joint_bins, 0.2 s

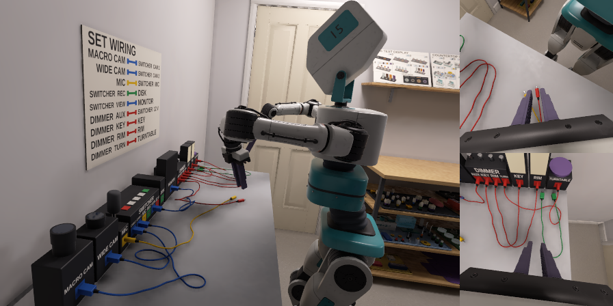R joints 114 69 -113 123 81 -71 49, 467 -291 132, 37 4 -93, 10 -99 0, 22. L joints 96 27 -101 99 112 -70 -62, 395 23 80, -21 -27 -94, -79 62 0, 22. Torso joints 371. Base. Camera 146 1069 468, 28 -93 -23, -95 -31 9

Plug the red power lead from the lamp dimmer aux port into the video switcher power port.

128 128 128 128 128 128 128 43 124 128 127 127 125 130 127 43 128 128 128 128
